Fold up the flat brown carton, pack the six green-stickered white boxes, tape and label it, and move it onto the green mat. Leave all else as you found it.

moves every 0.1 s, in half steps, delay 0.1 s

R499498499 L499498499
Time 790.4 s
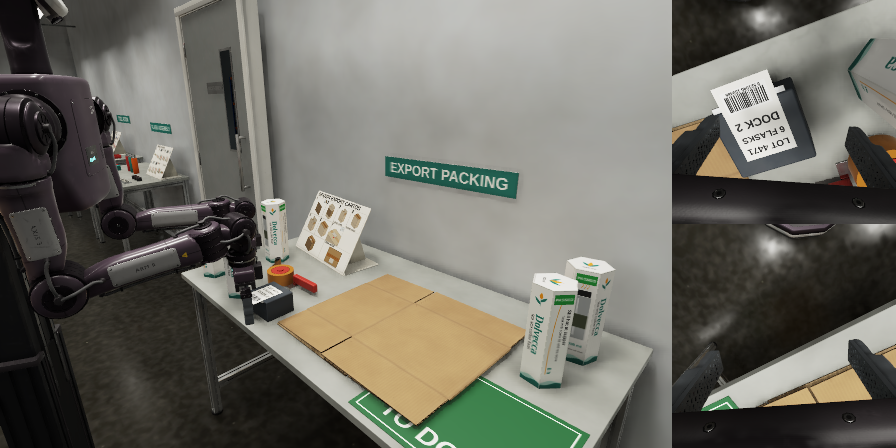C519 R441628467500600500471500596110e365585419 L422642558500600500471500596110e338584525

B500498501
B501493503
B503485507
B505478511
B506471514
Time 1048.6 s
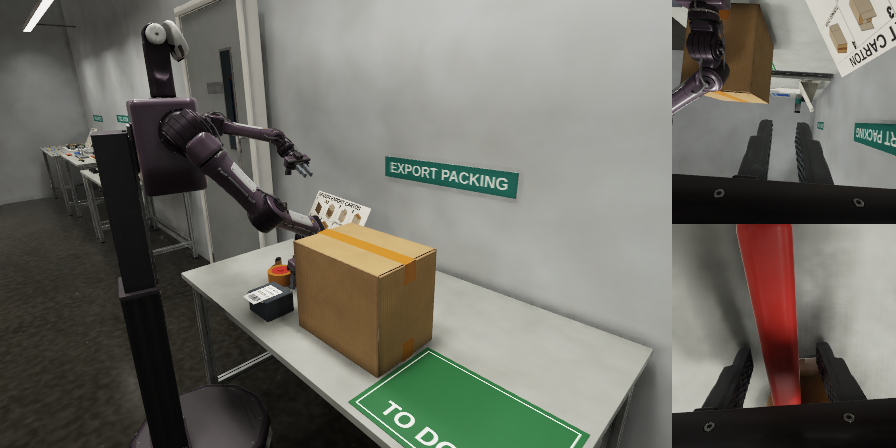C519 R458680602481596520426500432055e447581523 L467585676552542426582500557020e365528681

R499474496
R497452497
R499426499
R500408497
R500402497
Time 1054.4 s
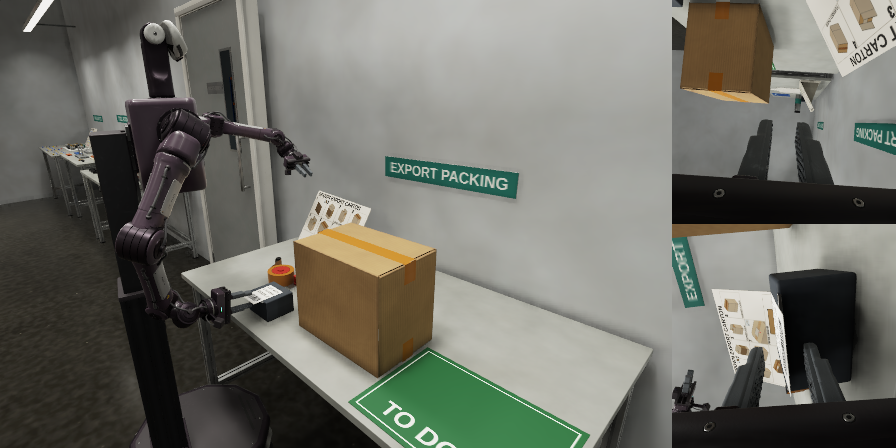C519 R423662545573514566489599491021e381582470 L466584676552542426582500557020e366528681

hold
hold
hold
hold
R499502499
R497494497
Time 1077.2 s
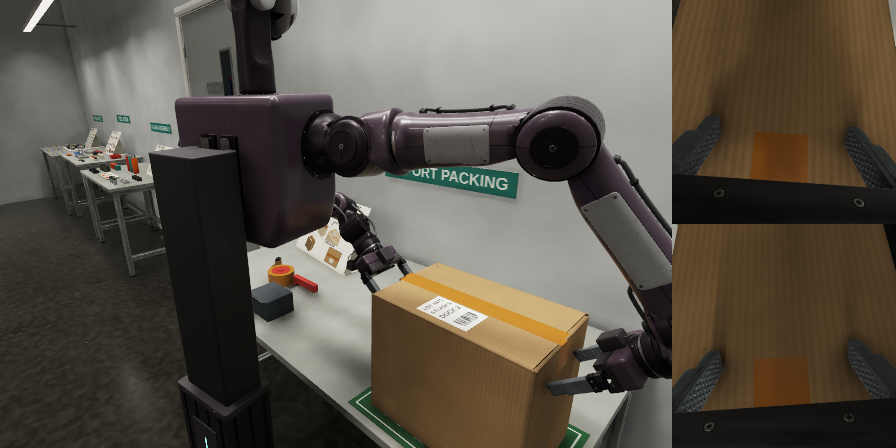C519 R598620395450565557426502433110e570516378 L538621465552564443574499567110e445556552

R485508528 L505506490
R495504518 L497504500
R507492504 L484492515
R520478486 L472478532
R531458463 L460458546
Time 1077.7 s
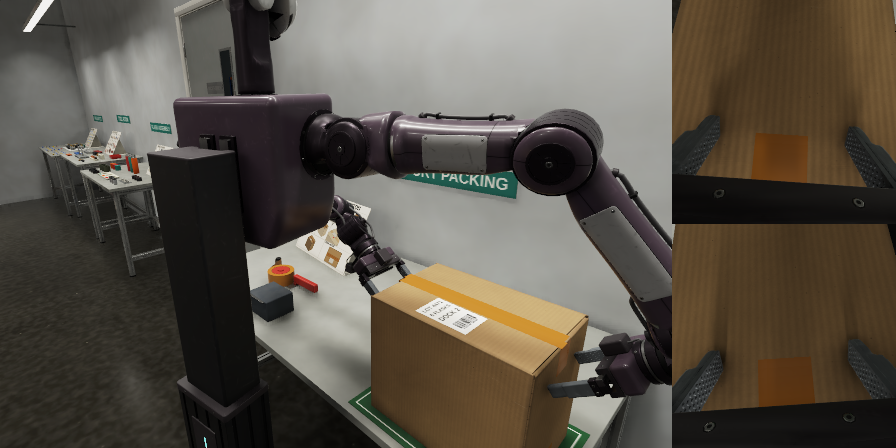C519 R600620395448562559426501433110e569520377 L536620468552562441575499566110e440555554

R538442447 L448442549e447454534
R536418447 L452420542e449444534
R525400463 L467400532e462442527
R513396479 L482396519e481444521
R504402493 L494404508e497450514
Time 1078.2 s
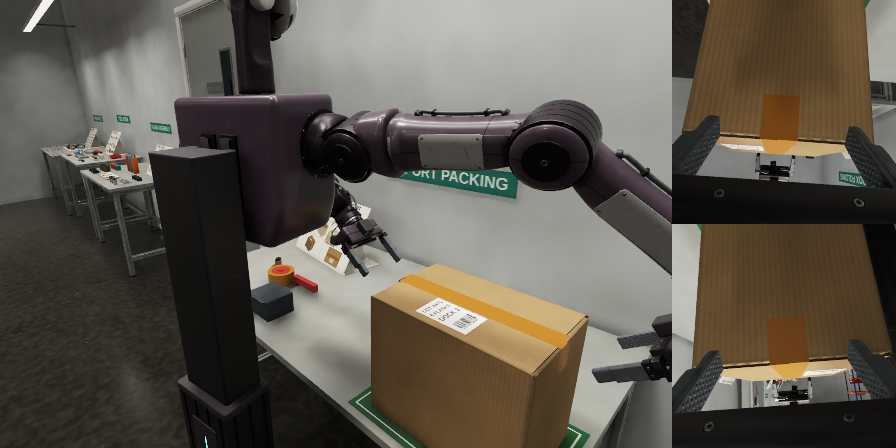C519 R610599384448562559425500434110e567512375 L526599479552562441575499566110e428541562

R497434500 L497436500
R496472501 L497472500
hold
hold
hold
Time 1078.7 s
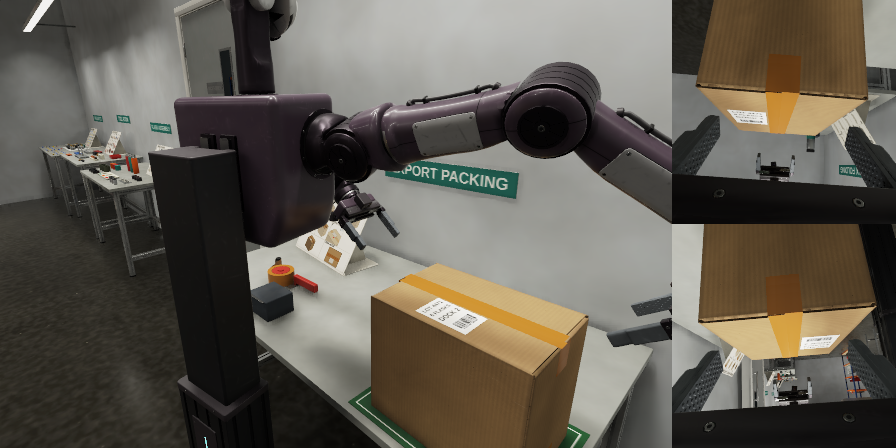C519 R610588383448562559425500434110e565507374 L526588479552562441575500566110e428537563

hold
hold
L496500501
L496500501
hold
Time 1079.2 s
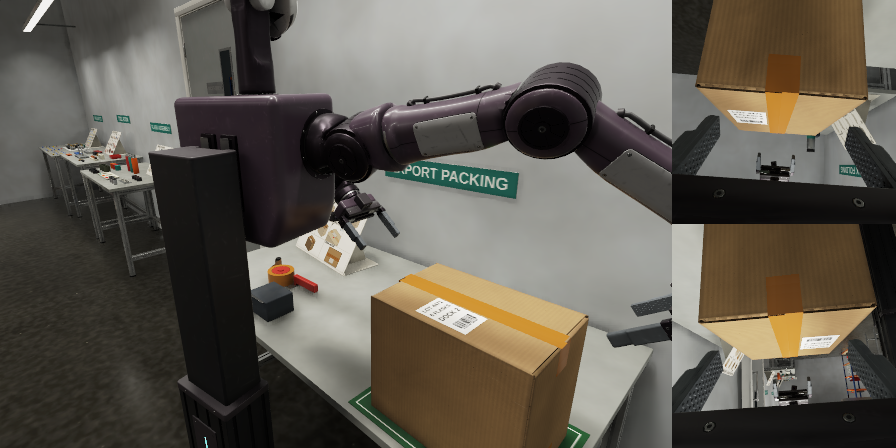C519 R610588383448562559425500434110e565507374 L526589480552562441576500566110e428537563

hold
hold
hold
hold
hold
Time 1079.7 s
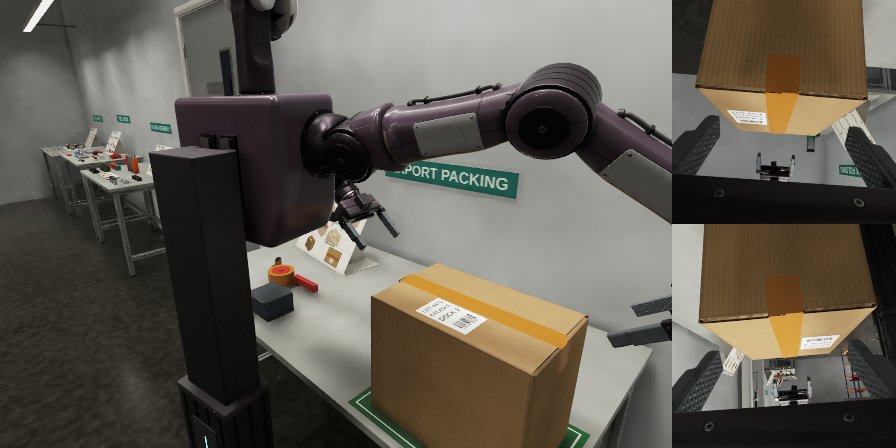C519 R610588384448562559425500434110e565507374 L526589480552562441576500566110e428537563

hold
hold
hold
hold
hold
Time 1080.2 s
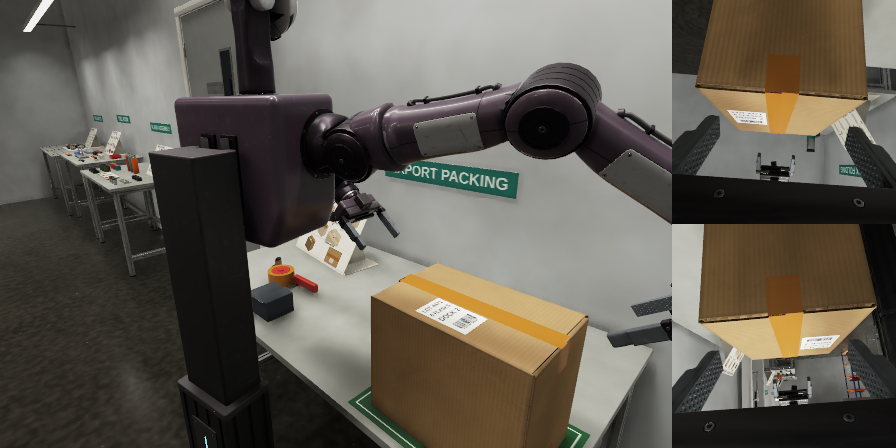C519 R610588384448562559425500434110e565507374 L526588480552562441576500566110e428537563

done
